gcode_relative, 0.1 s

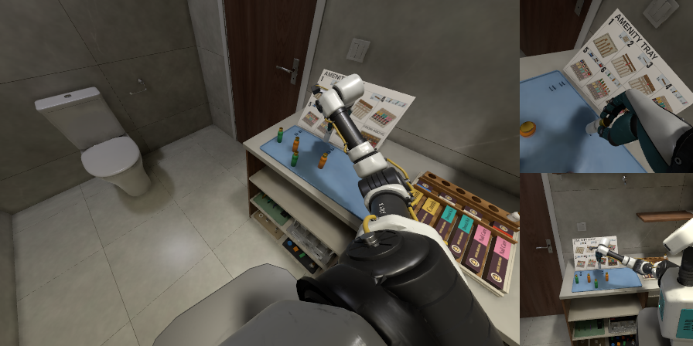R 461 -647 155, 0 0 -100, 50 -87 0, 12, tips 15 33 124, 22 61 125, 4 60 123, -10 40 66, -22 39 59. Base. Head -32 47. Camera 82 -47 579, 55 -36 -76, -52 -85 2

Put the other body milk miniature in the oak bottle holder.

G91 G1 X0.0 Y0.0 Z0.0 A0.0 B0.0 C0.0 S0.0
M100 (base) -0.9 -3.4 -1.3
